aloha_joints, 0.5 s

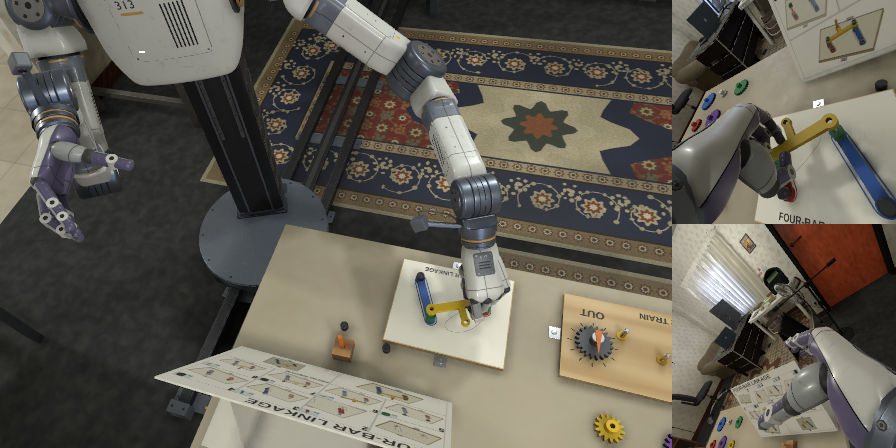R joints 31 1 -20 133 4 -83 96, 553 -35 431, 55 81 -21, 82 -57 -7, 96, tips 15 -12 123, 21 106 124, 4 106 125, -13 107 122, -28 104 102. L joints 27 50 -20 67 57 -49 -4, 619 515 56, 5 -3 -100, -100 -5 -4, 3, tips 18 -34 106, 18 -60 108, 7 -45 63, -10 -43 56, -22 -42 51. Torso joints 677. Base. Camera 1022 315 949, -58 -3 -82, 9 99 -10
[0.477, 0.880, -0.346, 1.174, 0.997, -0.849, -0.064, 0.04, 0.018, -0.034, 0.106, 0.018, -0.060, 0.108, 0.007, -0.045, 0.063, -0.010, -0.043, 0.056, -0.022, -0.042, 0.051, 0.534, 0.017, -0.348, 2.315, 0.062, -1.451, 1.668, 1.00, 0.015, -0.012, 0.123, 0.021, 0.106, 0.124, 0.004, 0.106, 0.125, -0.013, 0.107, 0.122, -0.028, 0.104, 0.102, 0.677, 0.000, 0.000, 0.000]

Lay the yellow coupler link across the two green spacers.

[0.469, 0.874, -0.344, 1.164, 1.003, -0.841, -0.064, 0.00, 0.018, -0.041, 0.103, 0.019, -0.054, 0.105, 0.007, -0.045, 0.063, -0.010, -0.043, 0.056, -0.021, -0.041, 0.052, 0.534, 0.017, -0.348, 2.315, 0.062, -1.451, 1.668, 1.00, 0.015, -0.012, 0.123, 0.021, 0.106, 0.124, 0.004, 0.106, 0.125, -0.013, 0.107, 0.122, -0.028, 0.104, 0.102, 0.677, 0.000, 0.000, 0.000]
